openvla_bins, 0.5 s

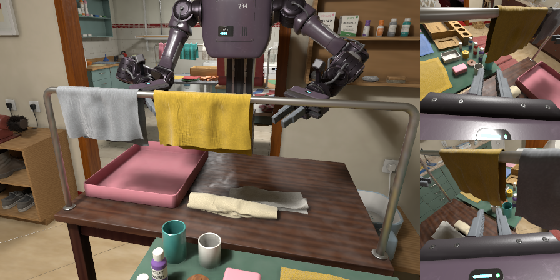R -137 -83 805, 46 64 -61, -88 27 -39, 21. L 182 -51 733, -77 54 -33, -58 -39 72, 21. Base. Camera 510, 0 -94 -35

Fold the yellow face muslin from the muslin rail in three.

114 118 109 111 120 139 49 112 118 112 106 134 125 49 128 128 128
